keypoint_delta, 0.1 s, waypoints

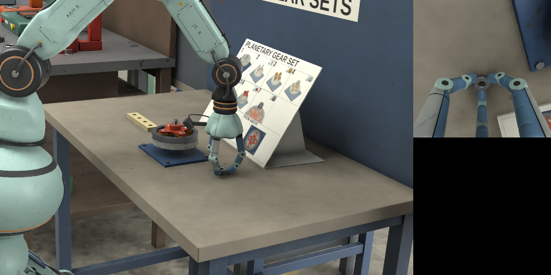R 68 603 1573, 0 100 0, 47 0 88, 25, tips 0 -20 147, 17 10 147, -18 11 147. Base. Camera 619, 2 32 95, 100 -5 0

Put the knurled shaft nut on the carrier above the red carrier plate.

R499441502506501514492501487t500509496i491494495m511493495 B500500500
